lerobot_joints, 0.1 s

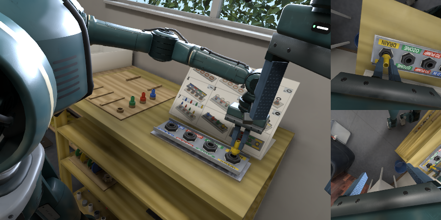R joints -17 132 36 106 -49 89 -144, 383 -291 1226, 0 0 -100, 0 100 0, 110. L joints 84 7 -92 50 87 -84 85, 592 59 951, 1 0 -100, -67 74 0, 15. Torso joints 450. Base. Camera 198 -449 1341, 24 85 -46, 97 -20 13
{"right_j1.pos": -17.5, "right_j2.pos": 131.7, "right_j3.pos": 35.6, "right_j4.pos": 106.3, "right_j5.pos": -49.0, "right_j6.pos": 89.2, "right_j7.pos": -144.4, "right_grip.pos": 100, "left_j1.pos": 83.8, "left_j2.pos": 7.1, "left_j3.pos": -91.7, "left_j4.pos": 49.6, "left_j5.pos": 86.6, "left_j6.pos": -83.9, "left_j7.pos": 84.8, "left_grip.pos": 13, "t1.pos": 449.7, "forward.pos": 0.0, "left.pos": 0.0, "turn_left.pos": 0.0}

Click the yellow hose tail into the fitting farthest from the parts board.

{"right_j1.pos": -17.5, "right_j2.pos": 131.7, "right_j3.pos": 35.6, "right_j4.pos": 106.3, "right_j5.pos": -49.0, "right_j6.pos": 89.2, "right_j7.pos": -144.4, "right_grip.pos": 100, "left_j1.pos": 83.3, "left_j2.pos": 6.9, "left_j3.pos": -91.7, "left_j4.pos": 49.0, "left_j5.pos": 86.4, "left_j6.pos": -83.5, "left_j7.pos": 84.4, "left_grip.pos": 7, "t1.pos": 449.8, "forward.pos": -0.1, "left.pos": 0.0, "turn_left.pos": 0.0}
